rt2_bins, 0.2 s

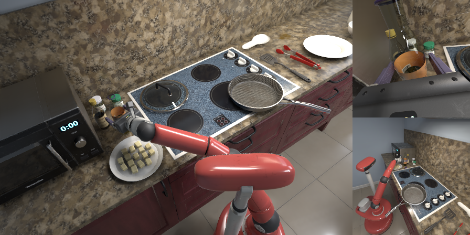R 238 704 1012, 49 85 -20, 87 -50 0, 88. Camera -334 224 1686, 64 23 -73, 24 -97 -9

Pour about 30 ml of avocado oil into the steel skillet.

0 128 128 128 128 128 128 144
